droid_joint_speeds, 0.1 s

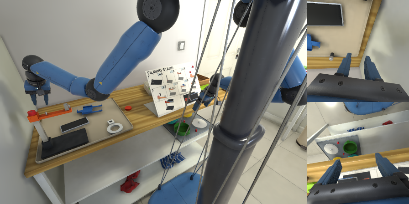R joints -6 -49 137 -2 -68 6, 226 -208 42, 35 0 -94, 0 100 0, 94. L joints 42 37 75 3 -90 -44, 559 640 173, 30 22 -93, 0 97 23, 37. Torso joints 780. Base. Camera -307 461 538, 75 -44 -50, -51 -86 -1

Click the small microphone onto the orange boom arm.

[-0.05, 0.00, 0.00, -0.02, -0.01, 0.06, 0.00, -0.32, -0.10, -0.16, 0.00, 0.49, 0.92, 0.60, 0.000, 0.000, 0.000, 0.00]
